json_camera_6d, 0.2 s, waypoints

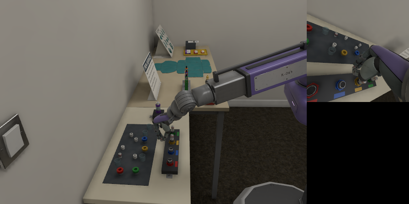R 36 153 1008, 6 89 46, -77 -25 58, 6, tips 15 36 122, 23 56 121, 6 56 122, -8 29 65, -17 31 56. Base. Camera 671, -6 -89 -46
{"arm": {"position": [0.036, 0.153, 1.008], "rotation": [-0.634, 0.390, -0.668, -0.771, -0.253, 0.584], "gripper": 0.006, "thumb": [0.015, 0.036, 0.122], "index": [0.023, 0.056, 0.121], "middle": [0.006, 0.056, 0.122], "ring": [-0.008, 0.029, 0.065], "little": [-0.017, 0.031, 0.056]}, "base": [0.000, 0.000, 0.000]}

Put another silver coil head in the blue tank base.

{"arm": {"position": [0.064, 0.164, 0.982], "rotation": [-0.587, 0.400, -0.704, -0.807, -0.225, 0.545], "gripper": 0.000, "thumb": [0.017, 0.052, 0.115], "index": [0.022, 0.049, 0.119], "middle": [0.005, 0.050, 0.120], "ring": [-0.008, 0.029, 0.063], "little": [-0.017, 0.031, 0.057]}, "base": [0.000, 0.000, 0.000]}
